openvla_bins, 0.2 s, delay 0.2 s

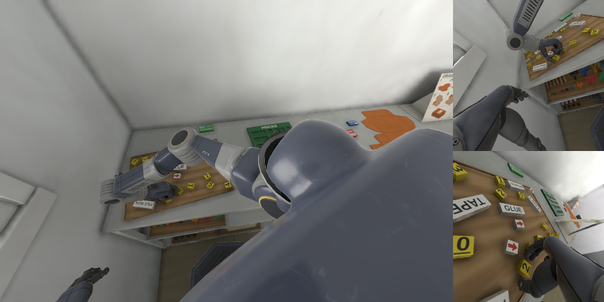R -272 213 691, 12 71 70, 75 -52 41, 43, tips 15 18 124, 24 76 125, 6 76 125, -10 40 66, -22 39 60. L -325 386 399, 0 61 79, 46 70 -54, 96, tips 15 12 123, 21 -106 124, 4 -106 125, -13 -107 122, -28 -104 102. Base. Head -47 52. Camera 705, 0 -61 -79

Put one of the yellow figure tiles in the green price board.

128 128 128 126 127 126 87 128 134 128 128 122 128 128 121 128 128 128 128 128 128 128 128 128 128 128 128 128 255 128 128 128 128 128 128 128 128 128 128 128 128 128 128 128 128 128 128 128 128
